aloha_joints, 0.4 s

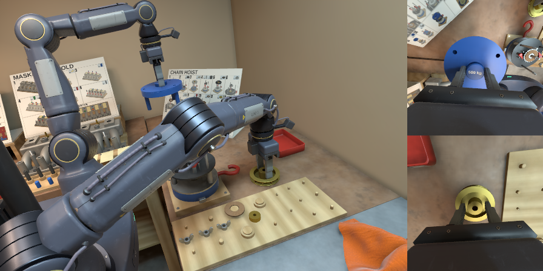R joints -17 74 21 44 -39 76 39, 608 52 28, 0 0 -100, 0 -100 0, 46. L joints -5 0 -10 87 -20 92 -5, 372 346 313, 0 0 -100, 0 -100 0, 43. Torso joints 458. Base. Camera 300 -563 525, 19 87 -45, 95 -28 -16
[-0.096, -0.004, -0.166, 1.513, -0.352, 1.603, -0.088, 0.39, -0.305, 1.299, 0.359, 0.771, -0.688, 1.324, 0.683, 0.41, 0.458, 0.000, 0.000, 0.000]

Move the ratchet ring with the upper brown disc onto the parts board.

[-0.096, -0.005, -0.165, 1.510, -0.352, 1.607, -0.088, 0.30, -0.320, 1.273, 0.359, 0.757, -0.674, 1.363, 0.690, 0.41, 0.458, 0.000, 0.000, 0.000]
